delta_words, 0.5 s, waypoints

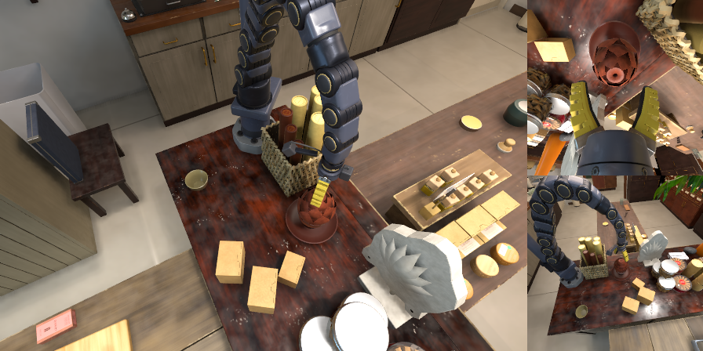R 139 546 333, 0 100 0, 45 0 89, 66. Camera 1666, 0 83 56, 100 0 0

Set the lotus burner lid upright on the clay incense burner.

R up 26 tipaway 0 close 1
